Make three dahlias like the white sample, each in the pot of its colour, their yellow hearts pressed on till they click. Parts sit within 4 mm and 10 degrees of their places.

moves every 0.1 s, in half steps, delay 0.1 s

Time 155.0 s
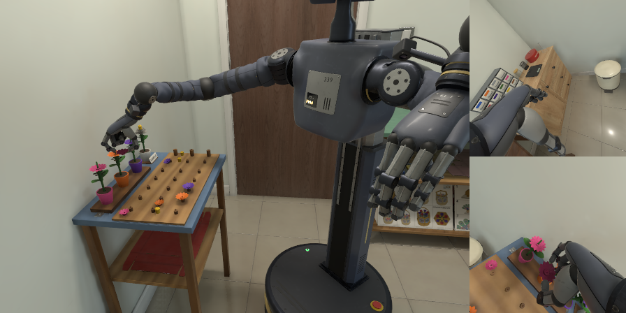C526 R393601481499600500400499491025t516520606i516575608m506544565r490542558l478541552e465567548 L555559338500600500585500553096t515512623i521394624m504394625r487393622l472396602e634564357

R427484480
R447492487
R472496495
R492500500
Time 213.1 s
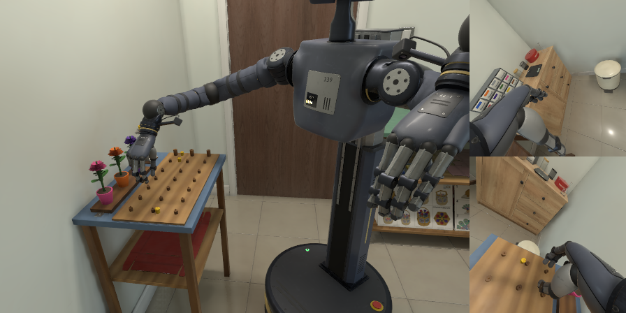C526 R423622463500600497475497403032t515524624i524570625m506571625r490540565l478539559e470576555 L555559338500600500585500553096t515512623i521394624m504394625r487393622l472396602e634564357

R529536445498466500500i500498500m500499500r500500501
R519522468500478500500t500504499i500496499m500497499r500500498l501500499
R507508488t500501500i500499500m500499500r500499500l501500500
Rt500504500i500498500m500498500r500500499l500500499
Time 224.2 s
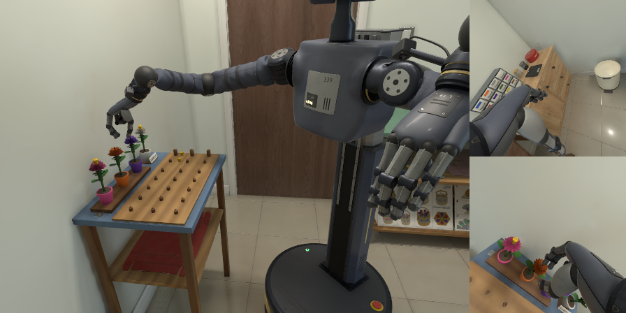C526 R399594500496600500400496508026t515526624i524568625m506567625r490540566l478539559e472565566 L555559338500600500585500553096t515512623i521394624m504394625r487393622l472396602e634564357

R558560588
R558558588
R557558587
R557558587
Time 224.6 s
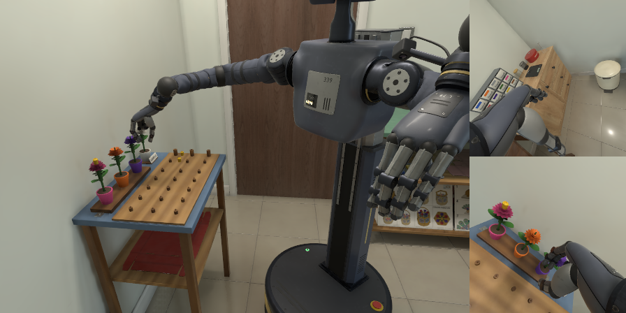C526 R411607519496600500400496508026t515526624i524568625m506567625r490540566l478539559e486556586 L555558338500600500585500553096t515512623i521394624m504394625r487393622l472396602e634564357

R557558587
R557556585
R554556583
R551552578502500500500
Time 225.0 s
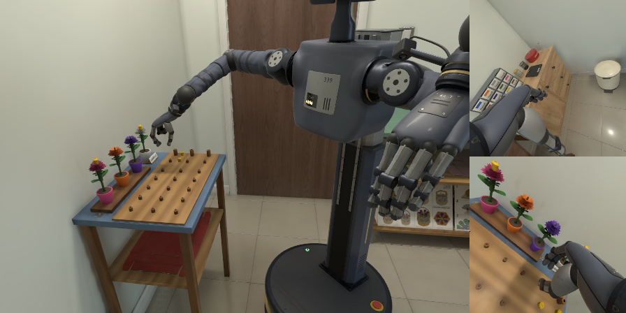C526 R423619537496600500400496508026t515526624i524568625m506567625r490540566l478539559e497541596 L555558338500600500585500553096t515512623i521394624m504394625r487393622l472396602e634564357

R541540562
R529528542
R514516523
hold
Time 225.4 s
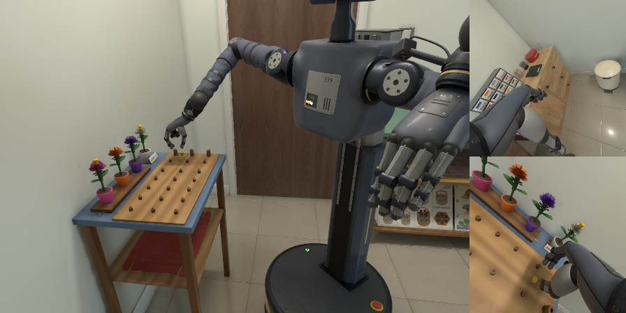C526 R431627549496600500400496508026t515526624i524568625m506567625r490540566l478539559e501534597 L555559338500600500585500553096t515512623i521394624m504394625r487393622l472396602e634564357

hold
hold
hold
R500522500
R498544500
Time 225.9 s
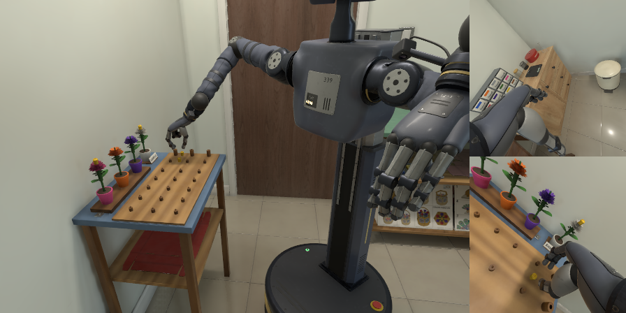C526 R431628550496600500400496508026t515526624i524568625m506567625r490540566l478539559e501535597 L555559338500600500585500553096t515512623i521394624m504394625r487393622l472396602e634564357

R498550500
R498542500
R498536500
R500532500
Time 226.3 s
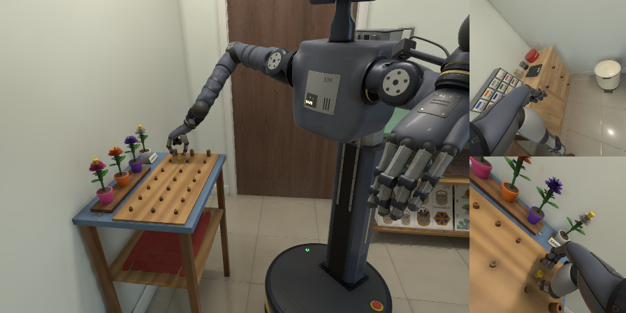C526 R430638550496600500400496508026t515526624i524568625m506567625r490540566l478539559e498541596 L554559338500600500585500553096t515512623i521394624m504394625r487393622l472396602e634564357

R500520500
hold
hold
Rt500504500i499497500m500496500
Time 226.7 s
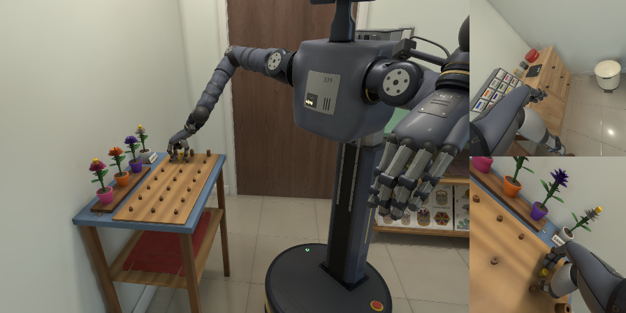C526 R430641550496600500400496508026t515526624i524568625m506567625r490540566l478539559e497543596 L554559338500600500585500553096t515512623i521394624m504394625r487393622l472396602e634564357

Ri499496500
Rt500504500m500496500
Rt500504500i500496500m500496500
Rm500496500
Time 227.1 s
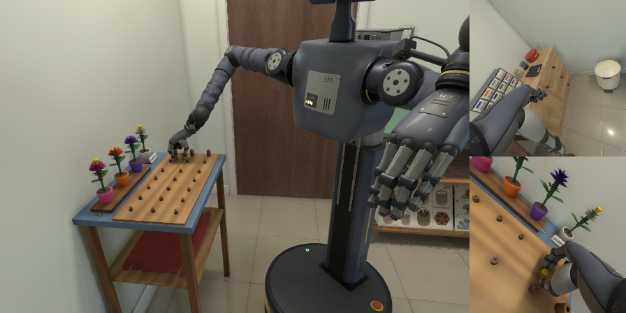C526 R430641550496600500400496508017t515531624i523563625m506562625r490540566l478539559e497543596 L555559338500600500585500553096t515512623i521394624m504394625r487393622l472396602e634564357

Rt500504500i500496500m500496500
Rt500504500i500496500m500495500
Rt500504500i500496500m500495500
Rt500501500i500501500m500499500
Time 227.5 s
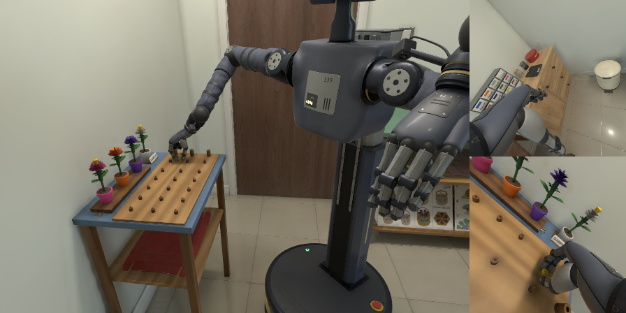C526 R430641550496600500400496508010t515533625i524559625m506558626r490540566l478539559e497543596 L555559338500600500585500553096t515512623i521394624m504394625r487393622l472396602e634564357

Rt500510497i499497499m500497498r500500499l501500499
Rt501518493i499493497m500493496r500500497l501500497
Rt502522491i498489496m499490495
Rm499490495r500500497l501500497
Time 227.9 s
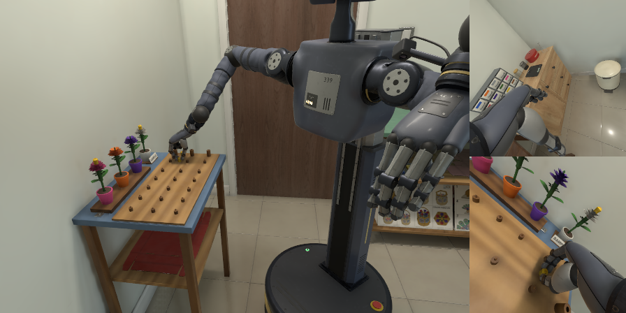C526 R430641550496600500400496508007t516537624i524560625m506558625r490540563l479539557e497543596 L555559338500600500585500553096t515512623i521394624m504394625r487393622l472396602e634564357

Ri498489496m499489495r500500497
Rt501517494i499490497m500491496l501501498
Rt501513496i499492498m500493497r500500497l500500498
Rl500500498
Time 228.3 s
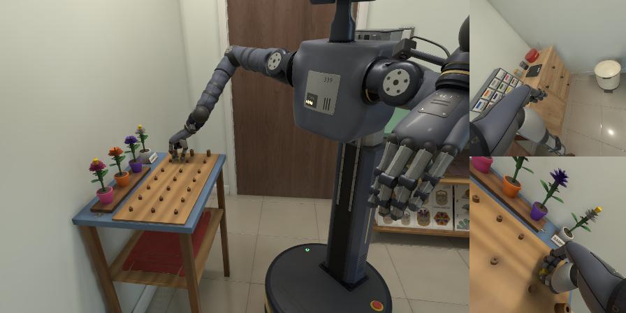C526 R430641550496600500400496508007t516536624i524559625m506557625r490540560l479540554e497543596 L555559338500600500585500553096t515512623i521394624m504394625r487393622l472396602e634564357

R500496500t501514495i498492497r500501497l500500498
R500480500l500501498
R498462499
R491454490r500501499l500501499
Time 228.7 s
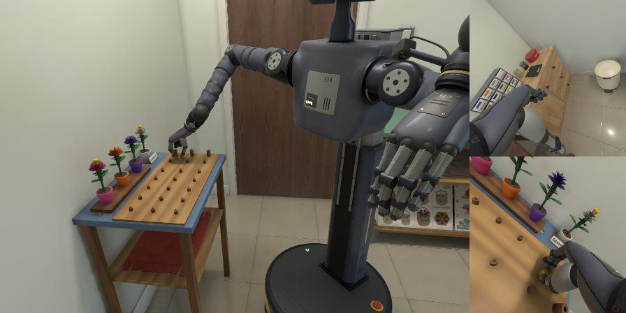C526 R430637550496600500400496508007t516536624i523559625m506557625r490541557l479540552e498540596 L554559338500600500585500553096t515512623i521394624m504394625r487393622l472396602e634564357

R482450480
R469442467500500498500
R459434455r500501499l500501499
R451426446
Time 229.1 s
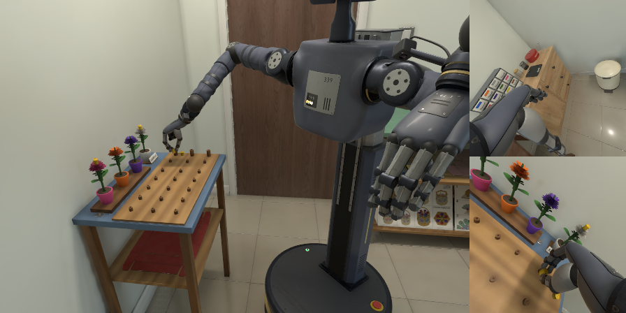C526 R424625543497600500400497508007t516536624i523559625m506557625r490542557l478541551e497541596 L555559338500600500585500553096t515512623i521394624m504394625r487393622l472396602e634564357

R449422445
R448422441
R445424440
R440434435e447554454
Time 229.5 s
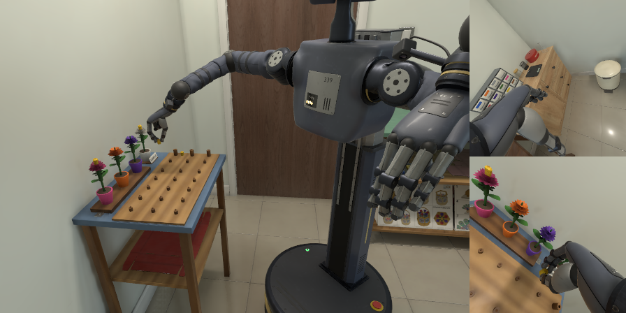C526 R413608530497600500400497508007t516536624i523559625m506557625r490542556l478542551e490551591 L555559338500600500585500553096t515512623i521394624m504394625r487393622l472396602e634564357

R437444430e436556434
R431456425t500514495r499501500
R429470423t500515495i499491497
R431476423t501518493i498490496m500492496
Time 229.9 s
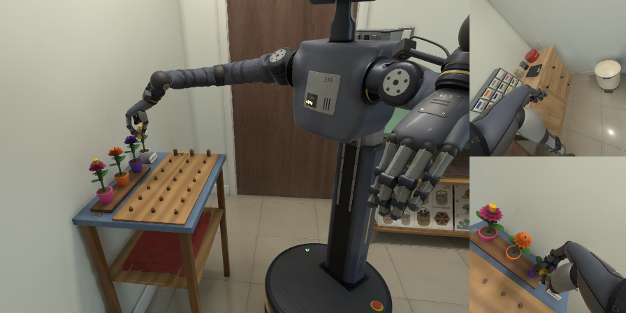C526 R398598515498600500400498508007t515536624i524559625m506557625r490543556l478542551e476562574 L555559338500600500585500553096t515512623i521394624m504394625r487393622l472396602e634564357

R436482428t501520492i498489496m500490495
R449490445t502521492
R463494462
R481496482
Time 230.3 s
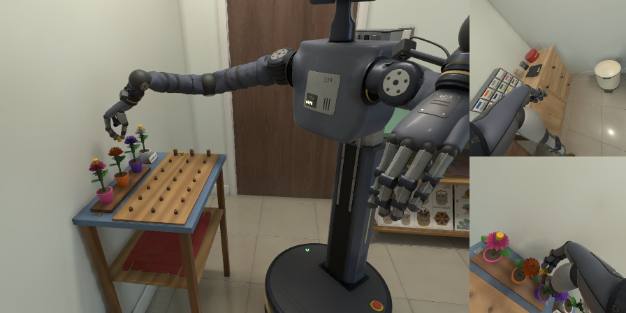C526 R387595502498600500400498508007t515536624i524559625m506557625r490543556l478542551e467565558 L554559338500600500585500553096t515512623i521394624m504394625r487393622l472396602e634564357

hold
hold
hold
hold
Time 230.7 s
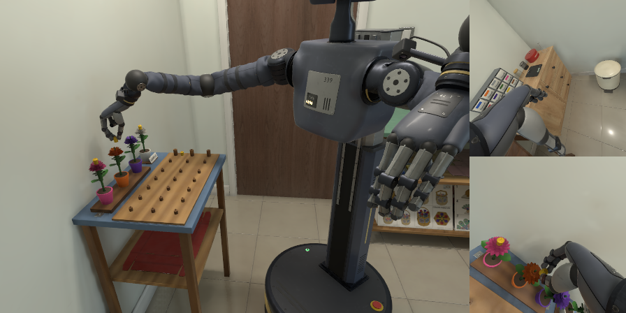C526 R386595501497600500400497508007t515536624i524559625m506557625r490543556l478542551e467565557 L555559338500600500585500553096t515512623i521394624m504394625r487393622l472396602e634564357

hold
hold
R494510491
R486518485
R489520488
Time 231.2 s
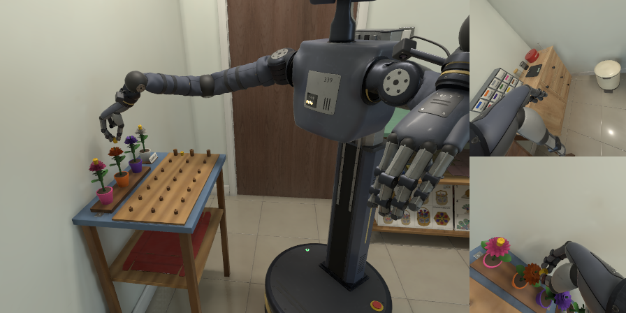C526 R385597500497600500400497508007t515536624i524559625m506557625r490543556l478542551e466566555 L555558338500600500585500553096t515512623i521394624m504394625r487393622l472396602e634564357

R497518495
R502518500
R502516500
R500510500
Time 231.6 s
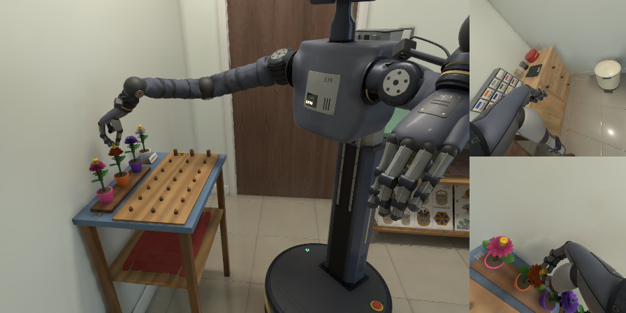C526 R385601499497600500400497508007t515536624i524559625m506557625r490543556l478542551e467568554 L555558338500600500585500553096t515512623i521394624m504394625r487393622l472396602e634564357

hold
hold
hold
R500504500
R500510500
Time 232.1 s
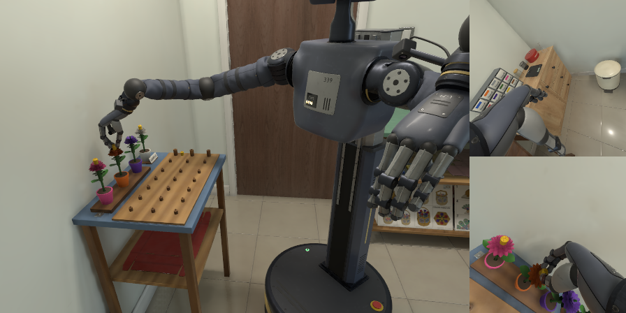C526 R385601499497600500400497508007t515536624i524559625m506557625r490543556l478542551e467568554 L555559338500600500585500553096t515512623i521394624m504394625r487393622l472396602e634564357

R500514500
R500518500
R500522502
R500526502e501500504
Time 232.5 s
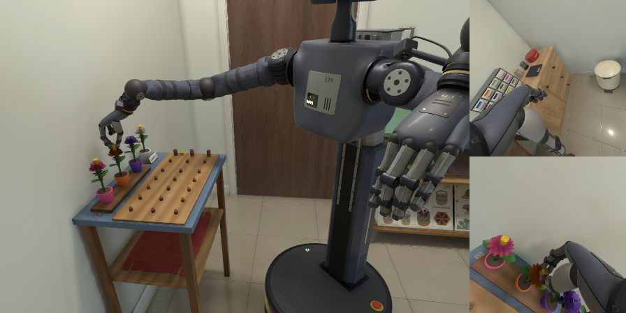C526 R385602499496600500400496508006t515536624i524559625m506557624r490543556l478542551e467568554 L555559338500600500585500553096t515512623i521394624m504394625r487393622l472396602e634564357

R500530502
R499534502
hold
hold
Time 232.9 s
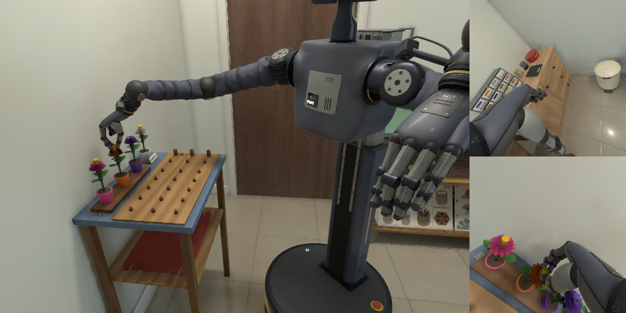C526 R385602499495600499400495508006t516537624i524559625m506557624r490543556l478542551e467568555 L555559338500600500585500553096t515512623i521394624m504394625r487393622l472396602e634564357

hold
R499522502
R499514502
R497506503
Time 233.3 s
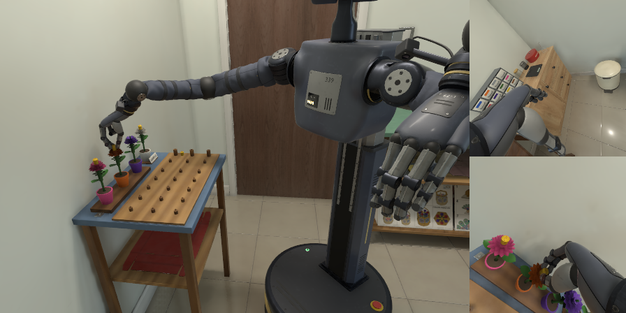C526 R385602499496600500400496508006t516537624i524559625m506557624r490543556l478542551e467568554 L555559338500600500585500553096t515512623i521394624m504394625r487393622l472396602e634564357

R499500502t501516494i498492497m499493497
R500498502t500506498i499497499m500497499
R500498500t500499500i500501500m500501500
R500496500t500498500i500502500m501502500
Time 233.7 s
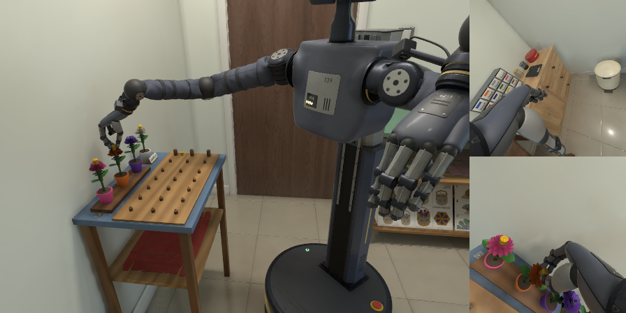C526 R384602499497600500400497508008t515536624i524560625m506557625r490543556l478542551e467567554 L555559338500600500585500553096t515512623i521394624m504394625r487393622l472396602e634564357

R500494500t500497500i500503500m500503500
R500494500t500496500i500504500m500504500
R500494500t500493500i500506500m500507500r500498503l500499504
Ri500504500m500506500r501497504l500499503
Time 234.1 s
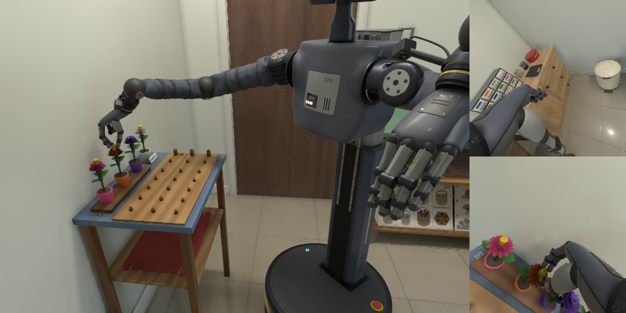C526 R384601499497600500400497508016t515531624i524564625m506562625r490543556l478542551e467567554 L555558338500600500585500553096t515512623i521394624m504394625r487393622l472396602e634564357

Rr500498506l501498505
R500500500l500500503
Rl500501503
Rr500500502l500500502
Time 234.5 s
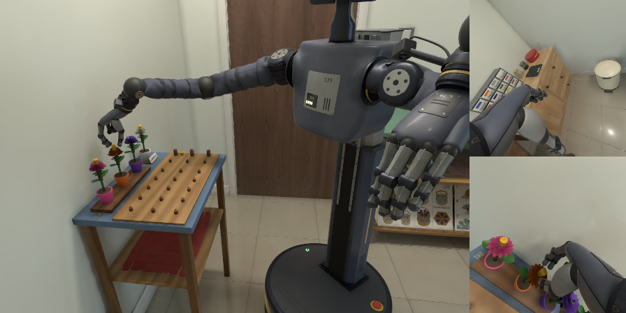C526 R384601499497600500400497508025t515527624i524567625m506567625r490540563l478540556e467567554 L555559338500600500585500553096t515512623i521394624m504394625r487393622l472396602e634564357

Rr500500502
R500496500r500500502
R503474503r500500502l501500501
R509450512500498500500
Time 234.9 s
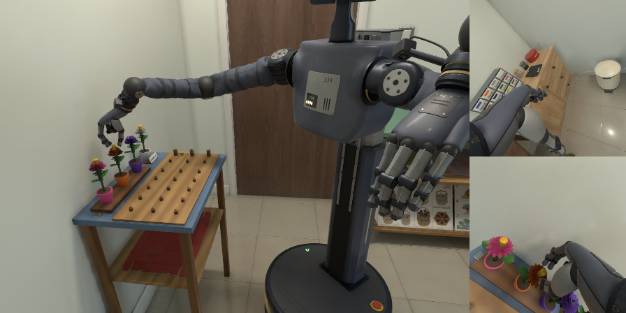C526 R384598499497600500400497508025t515526624i524567625m506567625r490540565l478540558e466566554 L554559338500600500585500553096t515512623i521394624m504394625r487393622l472396602e634564357

R526440537500486500500
R543448563500472500500l500499501
R557474587500462500500
R564504595500456500500
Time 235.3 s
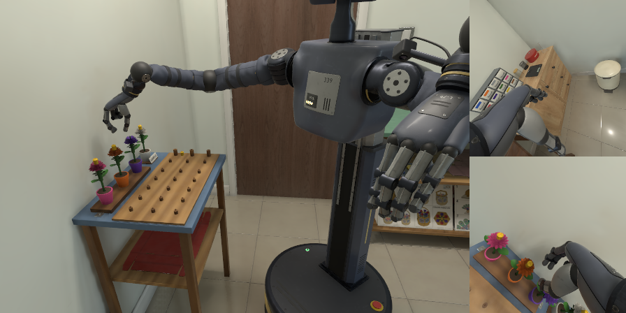C526 R393589511496600500401496490025t515526624i524567625m506567625r490540566l478539559e473561570 L555559338500600500585500553096t515512623i521394624m504394625r487393622l472396602e634564357

R563534593500454500500
R560556588500452498500
R559566584500452498500
R559566584498454499500
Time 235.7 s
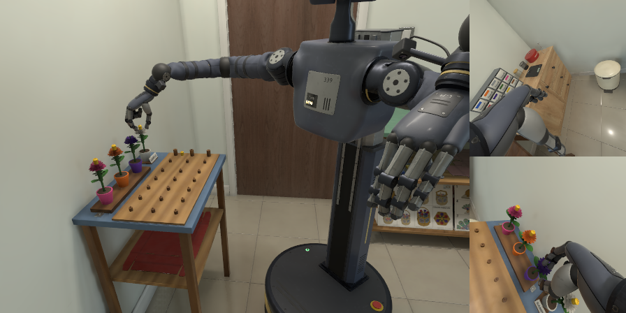C526 R406599530497600499410497457025t515526624i524567625m506567625r490540566l478539559e491548592 L555559338500600500585500553096t515512623i521394624m504394625r487393622l472396602e634564357

R556564583498456499500
R554562581500458500500e546450525
R552562582500458500500e536480520
R552562584498458500500e534498518
